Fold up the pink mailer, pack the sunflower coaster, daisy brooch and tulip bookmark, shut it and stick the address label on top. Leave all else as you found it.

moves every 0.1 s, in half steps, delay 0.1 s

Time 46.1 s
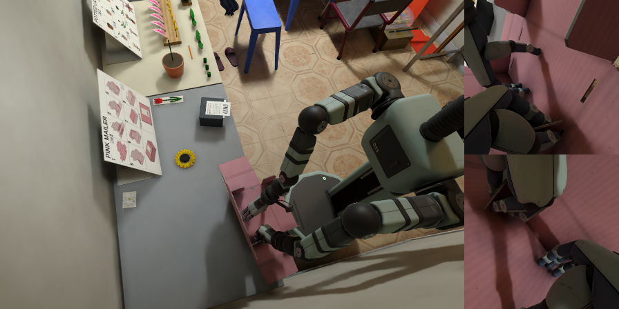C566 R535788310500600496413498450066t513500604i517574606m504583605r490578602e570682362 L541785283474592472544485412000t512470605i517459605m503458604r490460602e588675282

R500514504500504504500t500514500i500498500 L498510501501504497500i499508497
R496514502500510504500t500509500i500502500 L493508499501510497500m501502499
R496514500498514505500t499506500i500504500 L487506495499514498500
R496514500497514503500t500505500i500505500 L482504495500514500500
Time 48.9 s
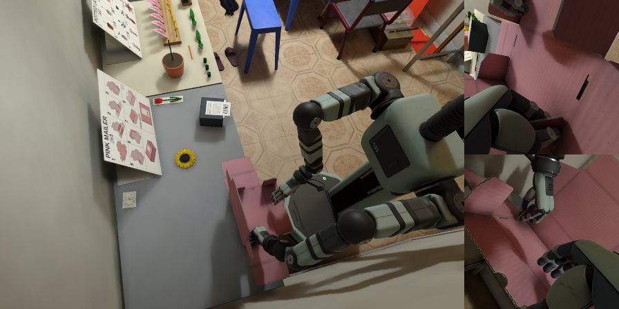C566 R563784325475593474420465451060t512503605i518575605m504575605r490576602e567684367 L535786282470592477526485405000t514468604i519457606m504458604r489461601e588681279

R483534492 Lt499483493
R480518494500500500500
R483508497501500497500
R488504497501500497500
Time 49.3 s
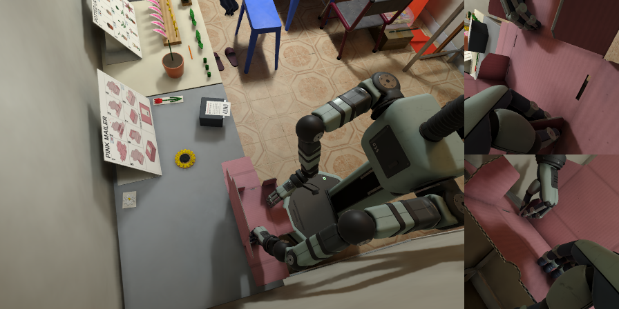C566 R559792323468590470423457453060t512503605i518575605m504576605r490576602e571692360 L535786282470592477526485405000t514468604i519457606m504458604r489461601e588681279

R496504500503500497500
R498504501
Rm499500501
hold
R500504500501500497500t500501500i500499500r500498500
R498500501507498486500t500505500i500496500r500495500
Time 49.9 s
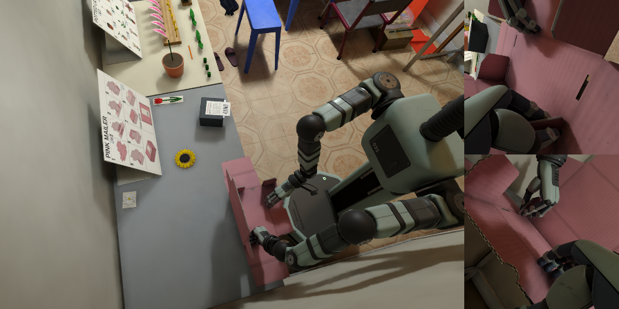C566 R559792323469590471422458453060t512503605i518575605m504576605r490576602e571692360 L535786281470592477527485405000t514468604i519457606m504458604r489461601e588681279

R496496500515498476500t500508500i500492500r500491500e487462521
R496494500519498470500t500506500i500489500r500490500
R496492500522496466500t500503500i500499500m500498501r500498500e488452532
R496494500523496463500t500506500i500498500m500498500
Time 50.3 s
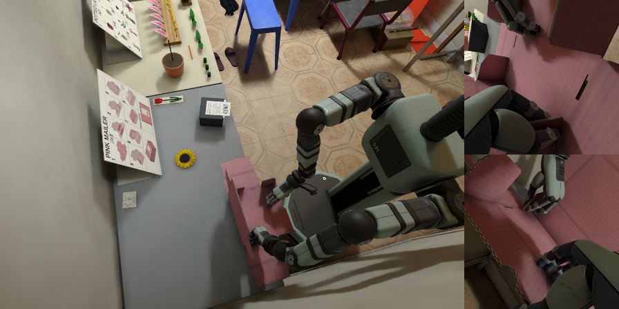C566 R558791323478595476419469450056t513506604i517573605m503576605r490571602e569685363 L535786281470592477527485405000t514468604i519457606m504458604r489461601e588681279

R496498500523496463500t500507500
R496498500521496464500r500499500
R496500500519496463500t499509500i500496500
R496500500518496461500
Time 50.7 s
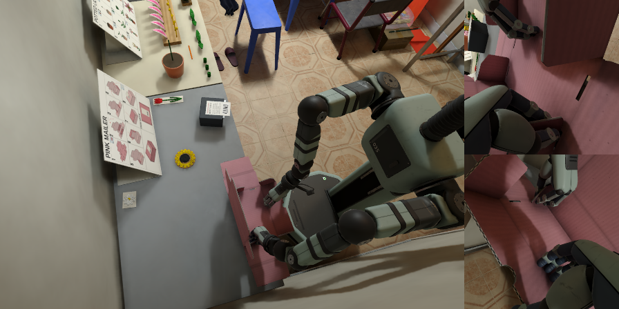C566 R558789323501599490416495445058t514505604i517573605m503576604r490570602e568676367 L535786282470592477527485405000t514468604i519457606m504458604r489461601e588681279

R496500500517494460500t498512500i500495501m501497501
R494502501517492460500t498514500i500494501m501496501
R496504500517492460500t499515500i500493501 Li498515493r501502499
R496504500518492461500
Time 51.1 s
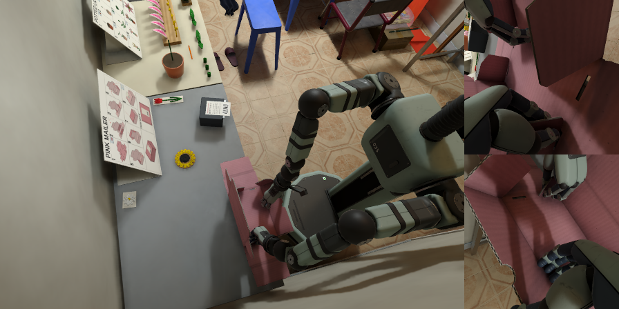C566 R556786322528596501421524443058t515504604i517573605m503575605r490569602e568672370 L535786282470592477527485405000t514468604i519457606m504458604r489461601e588681279

R496506500520492461500t498517499i500493500m501496500
R496508500519490459500t498519499i500492500 Li500513495r500501500
R496508502517490460500
R496508502520490462500
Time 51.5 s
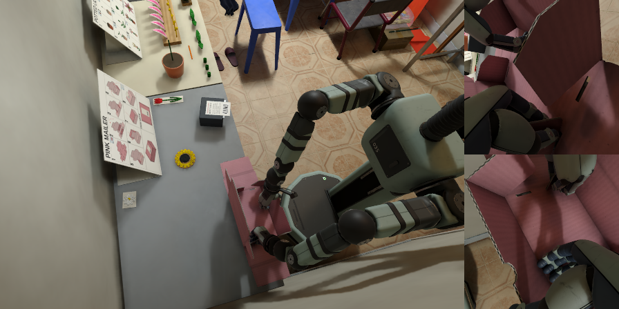C566 R554784322550586512432548444056t516504604i516572605m503573605r490569602e568674369 L535787282470592477527485405000t513468604i515457606m504458604r490461601e588681279

R498508501523490463500
R499508498524490465500
R500510500522490466500
R502510499519492470500
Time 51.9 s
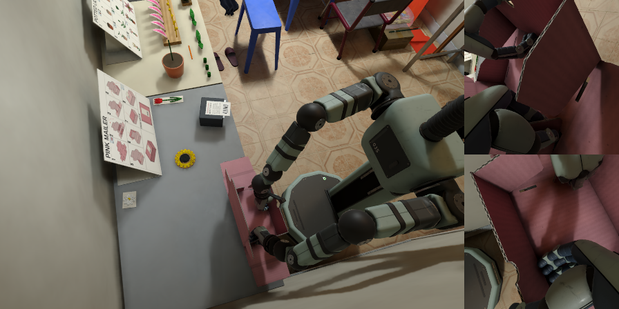C566 R552783321565572524447566447054t516505604i517573605m504571605r490569602e569684363 L535787282470593477526485405000t512468604i514457605m504458604r490461602e588681279

R506510499517492475500
hold
R515510504505496491500
R516510506503498492500
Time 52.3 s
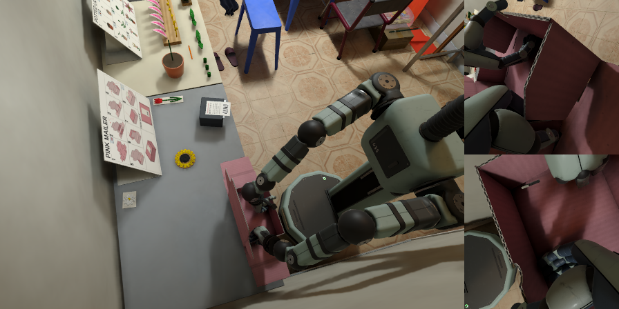C566 R550782320574557535461579453052t514507604i517572605m504569605r490569602e573696357 L535787282470593477526485405000t512468604i514457605m504458604r490461602e588681279

hold
hold
R513510505 L499502498501492502500
L501504497502484504500
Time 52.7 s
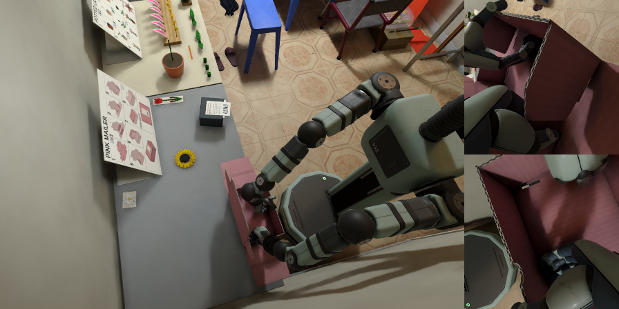C566 R550782320575557535462580453051t514507604i517572605m504569605r490569602e573697357 L535787282470593477526485405000t512468604i514457605m504458604r490461602e588681279

R512508503 L501504497502480504500
R510508502 L502504495502482504500r501503499
R507508501502500495500 L504506494500492504500
R506508499 L505506491498500505500
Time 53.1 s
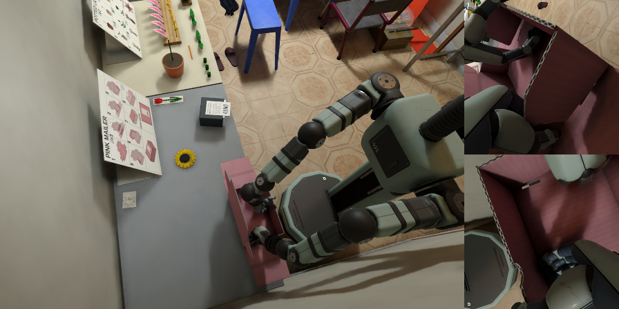C566 R550782320575556535462580454051t514507604i516572605m504569605r490569602e573698356 L535787282470592475538487408000t511469604i514458605m504458604r489460602e588679280

L506506493498502505500
L504508494499502503500t504482493i502510496r501505497
hold
hold
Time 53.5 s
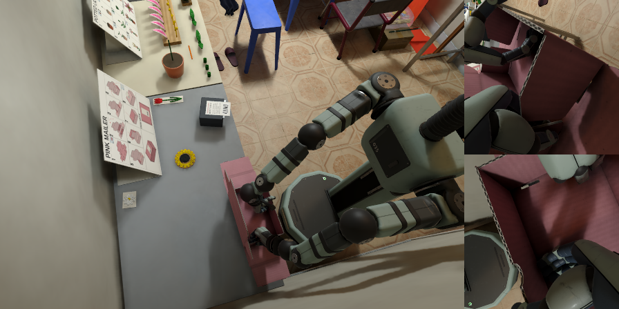C566 R550782320576555535463581454050t514507604i516571605m504568605r490569602e574700356 L535787281468591474537487408000t511469604i515459605m504458604r490459603e588679279

Li500508497
Rt500519498i501491500m500501500
R506506499t500524497i501489500m500499500
R506504499t500525497i501488500r500499500
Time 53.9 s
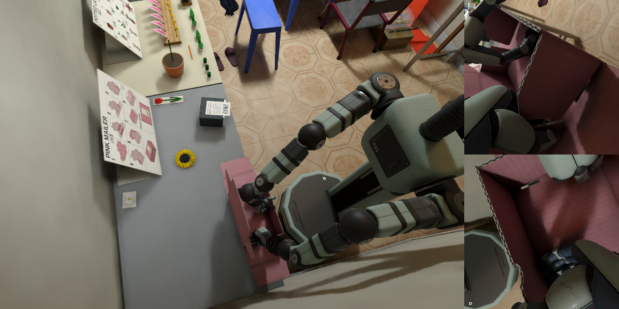C566 R550782320576555535463581454050t514507604i517571605m504568605r490569602e574700356 L535787281467591474537487408000t512469604i517459605m504458604r490459602e588679279

R506504499
hold
Ri500492499r500501500
R509508500
Ri500492499
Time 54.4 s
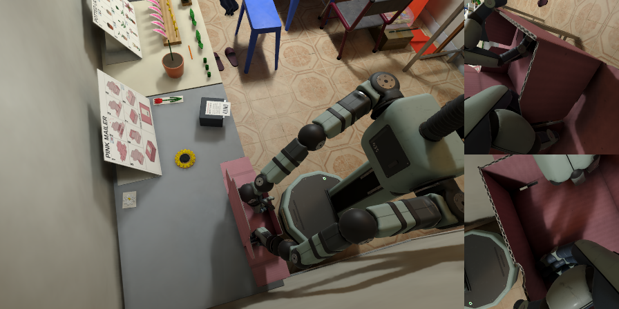C566 R549781320576555535463581454044t513511604i517567606m504567605r490568602e574701356 L535787281467591474537487408000t512469604i517459605m504458604r490459602e588679279

Rr500499500
L501504497499498503500t504482493m499502499
L505504496498500514500t504483494i500507497
Rr500501500 L506504495495502528500
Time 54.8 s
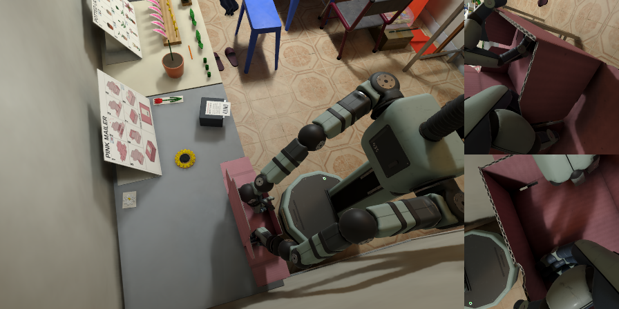C566 R549781320576555535463581454044t513511604i517566606m504567605r490568602e574701356 L535787281467591474537487408000t512469604i517459605m504458604r490459602e588679279

L508506499496502535500t504484495i500506498m500501500
L508506503498502534500i500505498
Rr500499500 L507506506499504527500i500504499
L507508510498504521500
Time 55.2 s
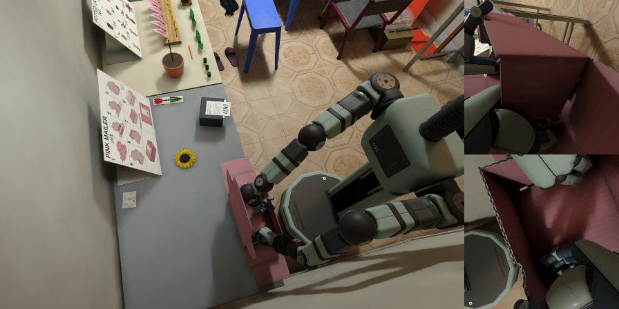C566 R549782319576555535463581454044t513511604i517566606m504567605r490569602e574701356 L536787281447580472538493408000t512470605i517460605m503458605r490459603e588681278

L506510508499502513500t505484494
Rr500501500 L506512504i499506498
L507514501t504486495
Li499507497
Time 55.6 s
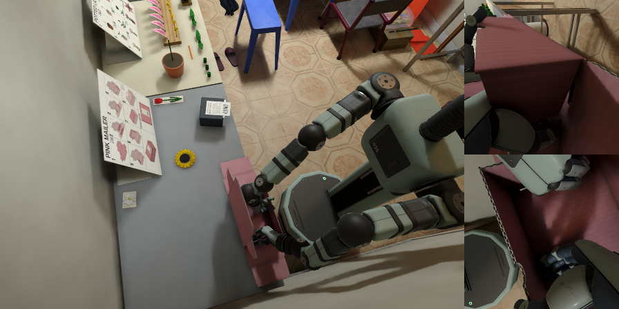C566 R549782319576555535463581454043t513511604i517566606m504567605r490568602e574701356 L536787282439574472537496407000t512469605i518458606m503458605r490459602e588684278

Rr500499500
hold
hold
R513506501501504497500r500501500 L509512500500504500500
R518506501501508497500 L509512500500508500500
